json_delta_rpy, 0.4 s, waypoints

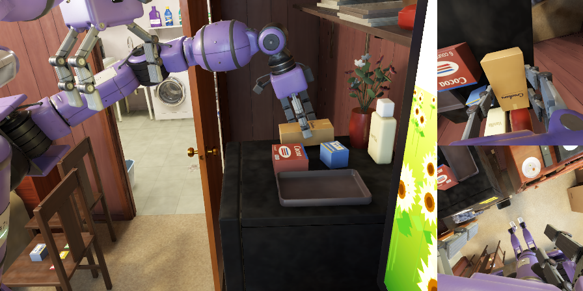R 433 -93 1431, 5 0 -100, -65 -76 -3, 126. L 811 227 1215, 32 -3 -95, 12 99 1, 68. Camera 576 -626 1565, 0 91 -41, 100 -4 -9

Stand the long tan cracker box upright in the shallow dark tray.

{"right": {"position": {"x": 125.1, "y": 78.8, "z": -5.5}, "rotation": {"roll": -1.1, "pitch": -12.5, "yaw": 7.2}, "grip": 0.79}, "left": {"position": {"x": -64.1, "y": -26.2, "z": 83.4}, "rotation": {"roll": -0.3, "pitch": -21.8, "yaw": -6.7}, "grip": 0.51}}
